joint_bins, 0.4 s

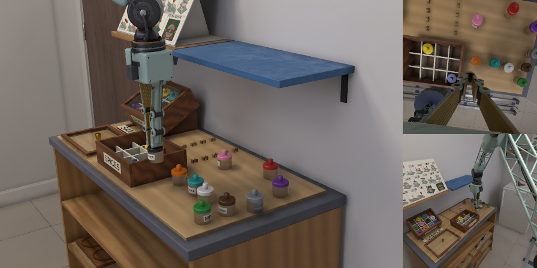R joints 35 42 96 -1 42 -34, 704 -467 976, 0 -1 -100, 1 -100 1, 12. Torso joints 152. Base. Camera 58 -1771 1480, 49 81 -33, 85 -53 -4

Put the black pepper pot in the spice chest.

106 118 144 128 120 151 0 128 128 128 128
